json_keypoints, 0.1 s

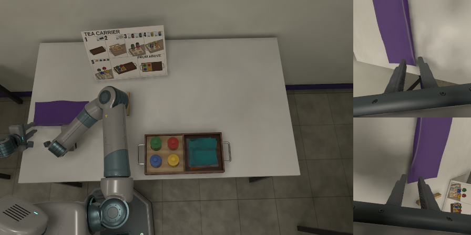R 527 7 47, 59 -7 -80, 80 -10 60, 31. L 556 249 47, 60 -7 -80, -79 9 -60, 30. Base. Camera 60 -456 1417, 32 -4 -95, -12 -99 0
{"right": {"points": [455.4, 15.8, 143.1, 506.4, 9.7, 31.7, 546.6, 4.9, 61.9]}, "left": {"points": [483.9, 257.1, 142.5, 535.5, 250.9, 31.4, 575.6, 246.3, 61.8]}, "base": [0.0, 0.0, 0.000]}

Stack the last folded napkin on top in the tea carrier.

{"right": {"points": [458.6, 15.8, 180.4, 489.2, 11.9, 61.7, 534.1, 6.3, 84.2]}, "left": {"points": [484.6, 257.7, 180.2, 518.0, 253.8, 62.3, 562.4, 248.7, 85.8]}, "base": [0.0, -0.2, 0.000]}
